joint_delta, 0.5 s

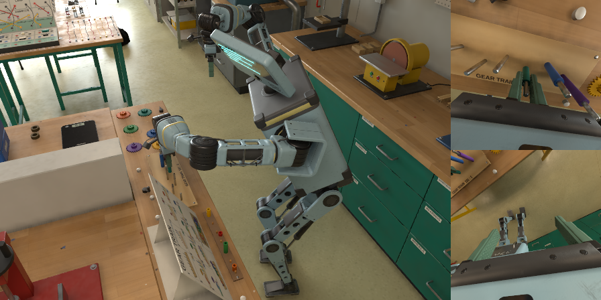R joints 11 135 53 110 -39 97 -129, 355 -246 362, 0 0 -100, 0 -100 0, 110. L joints 126 15 -103 80 -79 81 -99, 554 49 65, -1 0 -100, 31 -95 0, 15. Torso joints 399. Base. Camera 357 1337 1131, -3 -79 -62, -100 5 -1

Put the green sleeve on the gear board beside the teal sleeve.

L507501505500506508499515 B500500500
